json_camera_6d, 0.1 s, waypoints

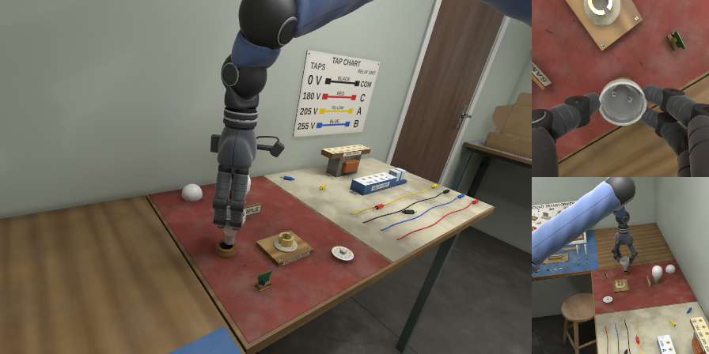R -69 68 587, -12 91 39, -5 39 -92, 47, tips 0 -35 176, 15 35 178, -15 35 178. Base. Camera 405, 12 -91 -39
{"arm": {"position": [-0.069, 0.068, 0.587], "rotation": [0.991, 0.132, 0.004, -0.048, 0.389, -0.920], "gripper": 0.047, "thumb": [0.000, -0.035, 0.176], "index": [0.015, 0.035, 0.178], "middle": [-0.015, 0.035, 0.178]}, "base": [0.000, 0.000, 0.000]}

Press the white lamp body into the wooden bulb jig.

{"arm": {"position": [-0.026, 0.050, 0.591], "rotation": [0.964, 0.201, -0.172, -0.235, 0.354, -0.905], "gripper": 0.033, "thumb": [0.000, -0.015, 0.170], "index": [0.015, 0.020, 0.175], "middle": [-0.015, 0.019, 0.175]}, "base": [0.000, 0.000, 0.000]}
